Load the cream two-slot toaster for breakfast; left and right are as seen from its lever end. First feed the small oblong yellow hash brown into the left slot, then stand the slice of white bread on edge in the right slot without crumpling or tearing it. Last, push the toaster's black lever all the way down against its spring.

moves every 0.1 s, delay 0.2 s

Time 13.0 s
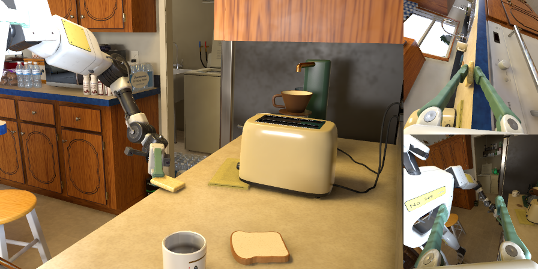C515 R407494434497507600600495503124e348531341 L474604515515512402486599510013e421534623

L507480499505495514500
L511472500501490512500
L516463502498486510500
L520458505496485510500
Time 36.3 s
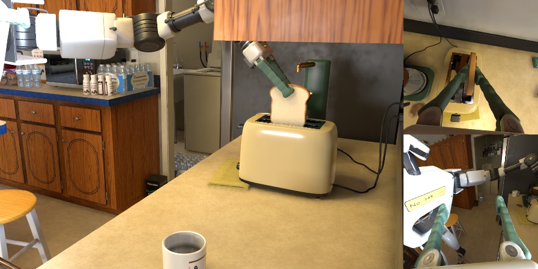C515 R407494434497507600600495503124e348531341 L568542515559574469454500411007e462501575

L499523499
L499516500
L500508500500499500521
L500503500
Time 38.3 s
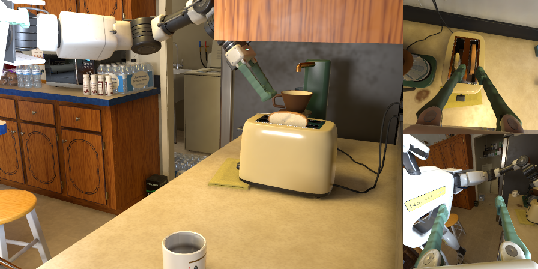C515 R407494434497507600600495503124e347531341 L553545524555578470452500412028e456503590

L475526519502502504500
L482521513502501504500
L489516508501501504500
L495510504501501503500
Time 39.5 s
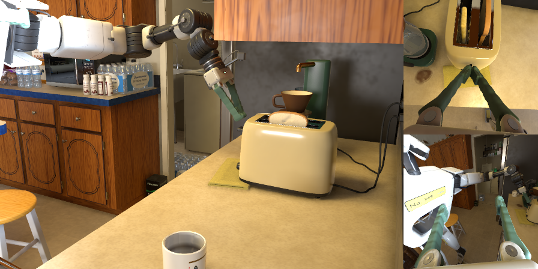C515 R407494434497507600600495503124e348531340 L536565538546584472449500414000e447509605

L500532500
L500531500
L500527500
L501520499
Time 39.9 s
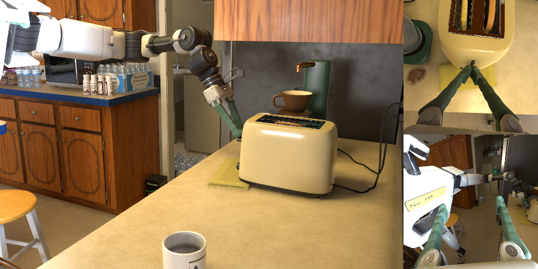C515 R407494434497507600600495503124e348531340 L536578538547584472449500414000e445514606

L501512499
L500505500
hold
hold
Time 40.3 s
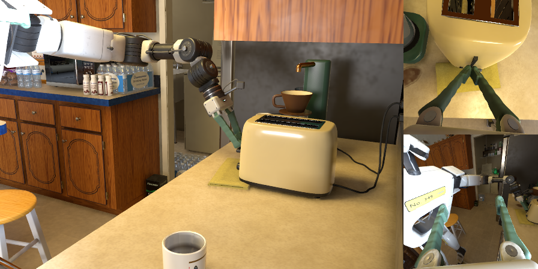C515 R407494434497507600600495503124e348531341 L537585538547584472449500414000e445517606

hold
L495493502
L490482505500500500540e495488510
L484469509500500500540
L475462512500500500540
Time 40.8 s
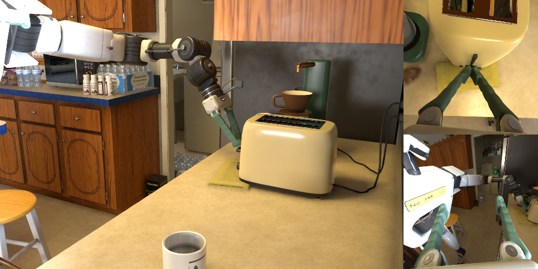C515 R407494434497507600600495503124e348531341 L535584538547584473449500414000e444516607

L469460515500500500540
L466461517500500501540
L467465517500500501532
L470471516
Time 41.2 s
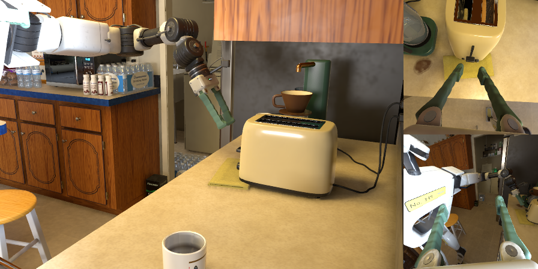C515 R407494434497507600600495503124e348531341 L524567544547584473449501414045e438509616

L477479512
L484486508
L492493504
hold
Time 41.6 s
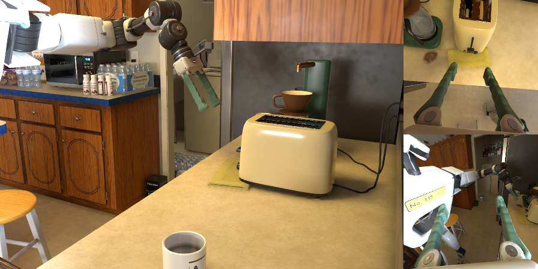C515 R407494434497507600600495503124e348531341 L512556550547584473449500414070e430502624

hold
L500500499
hold
hold
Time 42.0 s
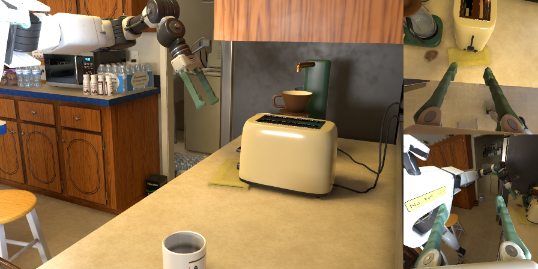C515 R407494434497507600600495503124e348531341 L511555551547584473449500414070e428501625

hold
hold
hold
hold
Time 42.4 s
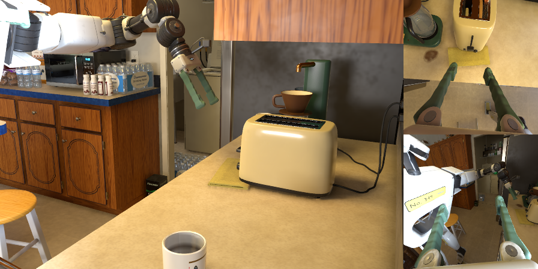C515 R407494434497507600600495503124e348531340 L511555551547584473449500414070e429501625

hold
hold
hold
hold
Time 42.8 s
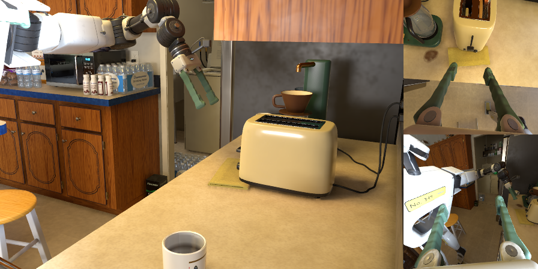C515 R407494434497507600600495503124e348531340 L511555551547584473449500414070e429501625

done
